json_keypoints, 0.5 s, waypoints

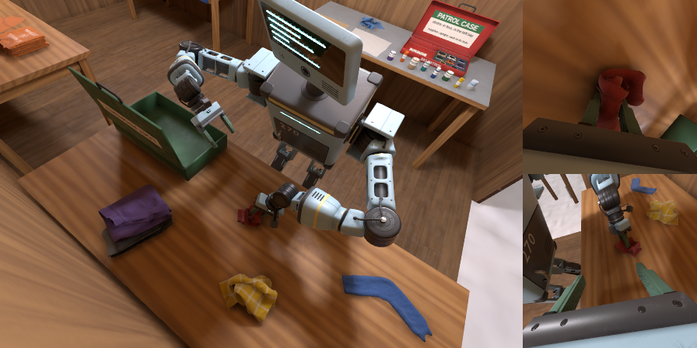R 346 -212 249, 0 77 -64, 100 -2 -3, 90. L 421 25 22, 15 -38 -91, 34 -85 41, 30. Base. Camera 846 219 941, -53 -26 -81, -57 81 11
{"right": {"points": [346.6, -304.3, 325.4, 291.1, -211.2, 250.1, 401.1, -213.0, 247.2]}, "left": {"points": [402.7, 70.3, 131.7, 429.1, 3.9, 32.1, 412.1, 46.2, 11.9]}, "base": [0.0, 0.0, 0.000]}

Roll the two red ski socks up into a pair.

{"right": {"points": [346.9, -304.4, 325.2, 291.3, -211.2, 249.9, 401.3, -213.1, 247.0]}, "left": {"points": [396.7, 84.7, 118.5, 427.7, 6.8, 31.0, 417.1, 32.7, 10.9]}}
